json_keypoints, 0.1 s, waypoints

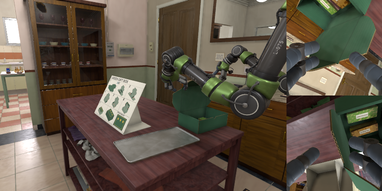R 624 -176 242, 11 46 -88, -97 25 1, 40, tips 0 -29 146, 12 28 147, -12 28 146. L 572 190 247, 16 -76 -63, 79 48 -38, 40, tips 0 29 146, 12 -28 147, -12 -28 147. Base. Camera -118 848 431, 83 -51 -24, -53 -85 1
{"right": {"points": [610.9, -231.5, 348.1, 653.0, -183.9, 242.0, 595.0, -169.1, 242.5], "thumb": [0.0, -29.2, 145.5], "index": [11.5, 27.9, 146.6], "middle": [-11.5, 27.7, 146.4]}, "left": {"points": [552.9, 281.5, 322.6, 596.1, 204.8, 235.7, 548.2, 175.8, 258.4], "thumb": [0.0, 29.4, 145.7], "index": [11.5, -28.1, 146.7], "middle": [-11.5, -28.2, 146.6]}, "base": [0.0, 0.0, 0.000]}

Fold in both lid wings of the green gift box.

{"right": {"points": [610.8, -231.8, 346.9, 653.2, -184.2, 240.8, 594.5, -169.3, 241.3], "thumb": [0.0, -29.1, 145.6], "index": [11.5, 28.0, 146.6], "middle": [-11.5, 28.5, 146.3]}, "left": {"points": [567.9, 271.6, 330.9, 610.2, 202.6, 237.5, 559.5, 175.6, 253.4], "thumb": [0.0, 29.6, 145.7], "index": [11.5, -27.9, 146.7], "middle": [-11.5, -28.1, 147.0]}, "base": [0.1, -0.9, 0.000]}
